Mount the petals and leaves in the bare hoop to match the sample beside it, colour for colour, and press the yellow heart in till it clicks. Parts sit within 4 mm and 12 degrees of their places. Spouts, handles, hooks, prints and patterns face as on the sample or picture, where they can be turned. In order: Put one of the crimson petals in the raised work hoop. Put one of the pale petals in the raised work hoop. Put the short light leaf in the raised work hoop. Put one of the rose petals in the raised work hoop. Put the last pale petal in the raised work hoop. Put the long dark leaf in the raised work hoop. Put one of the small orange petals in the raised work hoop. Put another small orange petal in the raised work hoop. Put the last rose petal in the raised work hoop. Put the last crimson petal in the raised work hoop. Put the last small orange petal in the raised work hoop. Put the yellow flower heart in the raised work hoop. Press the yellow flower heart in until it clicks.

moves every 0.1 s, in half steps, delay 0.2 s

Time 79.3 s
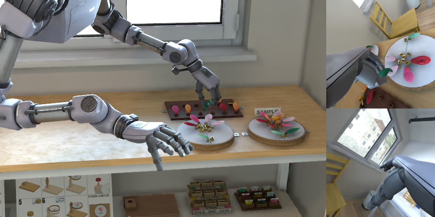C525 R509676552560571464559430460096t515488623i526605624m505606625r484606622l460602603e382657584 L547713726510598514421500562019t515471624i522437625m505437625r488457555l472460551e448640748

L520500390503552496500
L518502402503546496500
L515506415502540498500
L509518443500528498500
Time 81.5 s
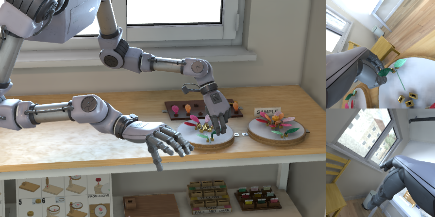C525 R509676552560571464559430460096t515488623i526605624m505606625r484606622l460602603e382657584 L553723689523597508472499596019t515471624i522437625m505437625r488457555l472460551e459660717

L498504498503500495500
L496504499504500491500
L496504501502500488500
L498504500502500490500
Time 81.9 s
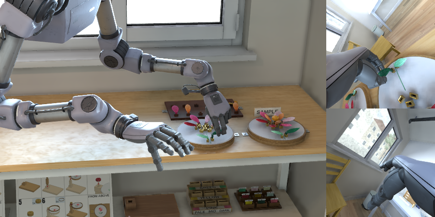C525 R509676552560571464559430460096t515488623i526605624m505606625r484606622l460602603e382657584 L554723689524597509472498596019t515471624i522437625m505437625r488457555l472460551e459661716

L498502500503500495500
hold
hold
hold
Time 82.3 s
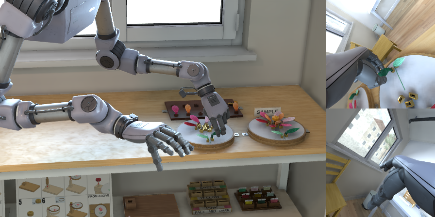C525 R509676552560571464559430460096t515488623i526605624m505606625r484606622l460602603e382657584 L553724689530595510472499596019t515471624i522437625m505437625r488457555l472460551e456661715

hold
L500504500501500496500t503473490i499513496m500513495
L500506502501500494500t504471489i499514496m500514494
L498508500501500494500
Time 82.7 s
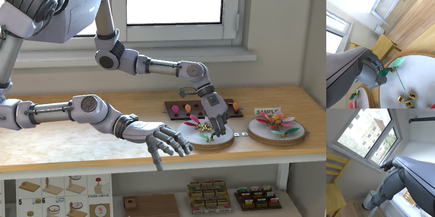C525 R509676552560571464559430460096t515488623i526605624m505606625r484606622l460602603e382657584 L553724689531595511472498596019t515471624i522437625m505437625r488457555l472460551e456661715

L496508499501500494500i499514495
L496510499
L498510500
L498510500
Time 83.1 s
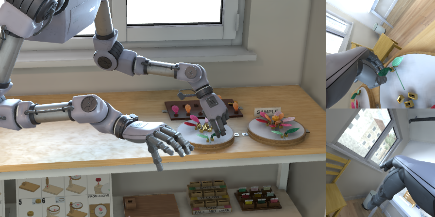C525 R509676552560571464559430460096t515488623i526605624m505606625r484606622l460602603e382657584 L553725689535593512471499596018t515470624i522437625m505437625r488457555l472460551e454661715

L498508500
hold
hold
hold
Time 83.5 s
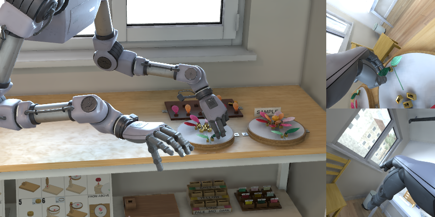C525 R509676552560571464559430460096t515488623i526605624m505606625r484606622l460602603e382657584 L553726689535593512472499596018t515470624i522437625m505437625r488457555l472460551e454662714

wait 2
Lt502485495i499507498m500508497
Lt500499500i500501500m500501500
Lt500501500i500499500m500499500
hold
Lt500500499i500499500m500499500
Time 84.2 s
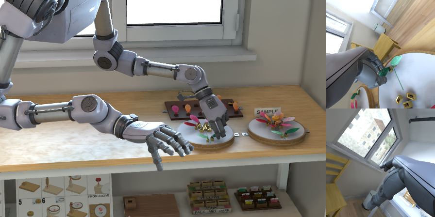C525 R509676552560571464559430460096t515488623i526605624m505606625r484606622l460602603e382657584 L553726689535593512472499596021t515472624i522436625m505436626r488457555l472460551e454662714

Li500499500m500499500
Lt501501500i500498500m500498500
Li500499500
hold
L500498500i500501500r500501503l500501502
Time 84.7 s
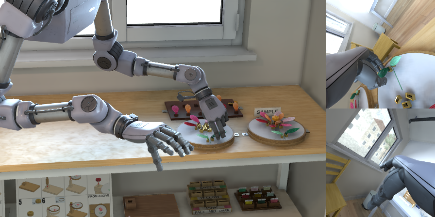C525 R509676552560571464559430460096t515488623i526605624m505606625r484606622l460602603e382657584 L553727689535593512472499596025t515474624i522433625m505433626r488457555l472460551e454662714

L500492500i500500501r500501505l500501504
L500484500r500501505l500501504
L500472500i500499500r500501506l500501505
L500460500r500501505l500501504
L500454500r500501504l500501504
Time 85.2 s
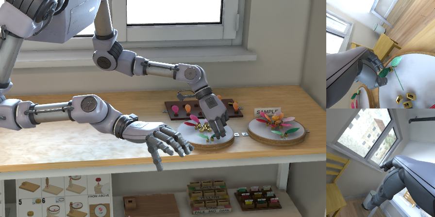C525 R509676552560571464559430460096t515488623i526605624m505606625r484606622l460602603e382657584 L553725689535593512471499596026t515474624i522433626m505433626r488458560l473461554e453661715

L502456500
L500464500
L500476500
L500488500
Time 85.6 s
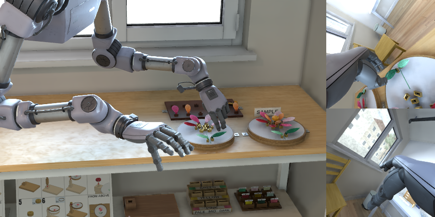C525 R509676552560571464559430460096t515488623i526605624m505606625r484606622l460602603e382657584 L553716689535593512471498596026t515474624i522433625m505433626r489460565l473462559e453660718

hold
L500498500
hold
hold
